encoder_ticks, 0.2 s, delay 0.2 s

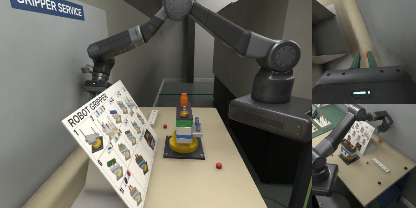R joints -52 70 38 31 64 99, 484 614 927, -26 42 -87, 86 52 -1, 21. Torso joints 543. Base. Camera -294 848 1201, 77 -55 -32, -59 -81 -3
1461,2849,2479,2406,2779,3169,21,543,0,0,2048

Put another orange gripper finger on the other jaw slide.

1461,2915,2469,2421,2729,3136,21,543,0,0,2048
